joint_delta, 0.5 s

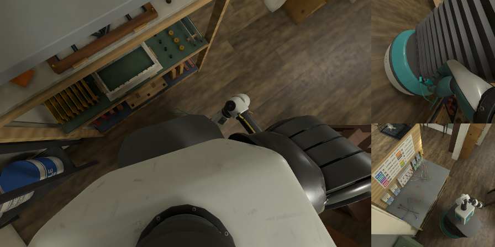R joints -21 31 120 62 -90 -134, 169 -242 420, 17 21 -96, -77 64 0, 1, tips 15 36 125, 16 59 126, 7 45 63, -10 43 56, -22 42 51. Torso joints 114. Base. Head -17 69. Camera 181 -20 1145, 4 -11 -99, -29 -95 9

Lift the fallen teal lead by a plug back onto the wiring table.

R494520514517508513499t502513496i502487496m500500501r500500500l500500500 B500500500 E500500
